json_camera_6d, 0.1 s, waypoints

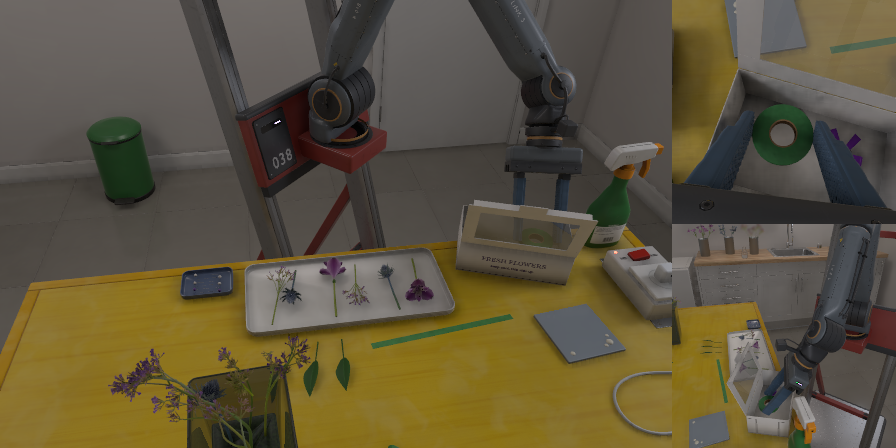R 382 22 1019, -4 100 8, -100 -5 7, 62. Camera 707, 0 -79 -61
{"arm": {"position": [0.382, 0.022, 1.019], "rotation": [-0.071, 0.076, -0.995, -0.997, -0.048, 0.067], "gripper": 0.062}}

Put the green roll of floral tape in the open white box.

{"arm": {"position": [0.381, 0.055, 1.041], "rotation": [-0.078, 0.076, -0.994, -0.996, -0.049, 0.075], "gripper": 0.056}}
